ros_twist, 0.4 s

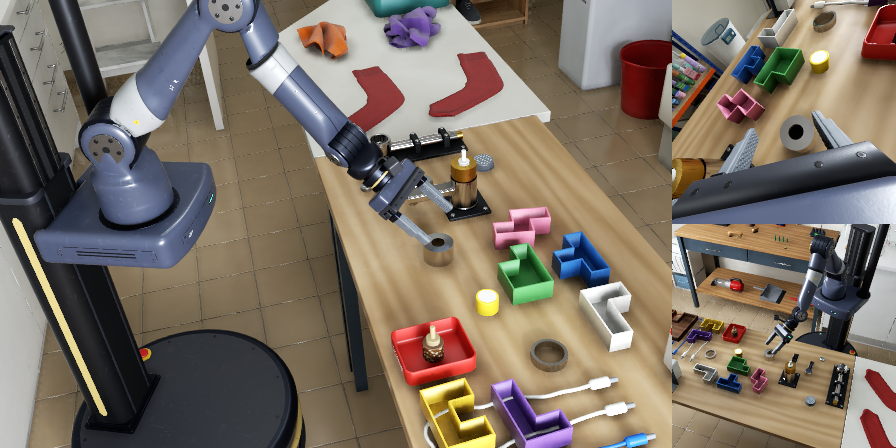R 656 13 881, 75 -19 -64, -38 -91 -18, 79. Camera 778 -1106 1750, -22 77 -60, 98 19 -10

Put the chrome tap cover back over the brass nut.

twist: {linear: {x: -0.004, y: -0.012, z: -0.043}, angular: {x: -0.38, y: 0.02, z: 0.31}}
gripper: {position: 0.079}
